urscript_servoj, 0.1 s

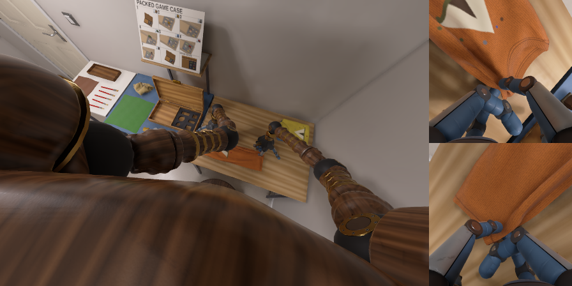R joints 40 41 -104 58 62 -75 33, 520 -219 36, -35 0 -94, 94 -2 -35, 2, tips 0 -8 177, -26 0 114, 0 14 180, -145 0 158. L joints -45 46 110 56 -67 -72 -26, 531 176 39, -35 0 -94, -94 2 35, 2, tips 0 9 177, -26 0 114, 1 -13 179, -140 0 160. Torso joints 689. Base. Head 18 69. Camera 91 15 1128, 34 12 -93, 31 -95 0
servoj([0.6944, 0.7223, -1.8107, 1.0161, 1.0764, -1.3086, 0.5734]) # right
rq_move(253) # right
set_thumb([0.000, -0.008, 0.177]) # right
set_index([-0.026, 0.000, 0.114]) # right
set_middle([0.000, 0.014, 0.180]) # right
set_ring([-0.145, 0.000, 0.158]) # right
servoj([-0.7864, 0.8061, 1.9132, 0.9795, -1.1776, -1.2548, -0.4551]) # left
rq_move(252) # left
set_thumb([0.000, 0.009, 0.177]) # left
set_index([-0.026, 0.000, 0.114]) # left
set_middle([0.001, -0.013, 0.179]) # left
set_ring([-0.140, 0.000, 0.160]) # left
set_torso([0.689])
set_base([0.000, 0.000, 0.0000])
set_head([0.3194, 1.1974])

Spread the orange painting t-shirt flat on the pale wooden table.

servoj([0.6700, 0.7208, -1.7947, 0.9847, 1.0810, -1.2984, 0.5599]) # right
rq_move(255) # right
set_thumb([0.000, -0.003, 0.174]) # right
set_middle([0.000, 0.005, 0.175]) # right
set_ring([-0.146, 0.000, 0.158]) # right
servoj([-0.7582, 0.8017, 1.8946, 0.9389, -1.1841, -1.2439, -0.4363]) # left
rq_move(255) # left
set_thumb([0.000, 0.003, 0.175]) # left
set_middle([0.000, -0.006, 0.176]) # left
set_base([0.000, 0.000, 0.0001])
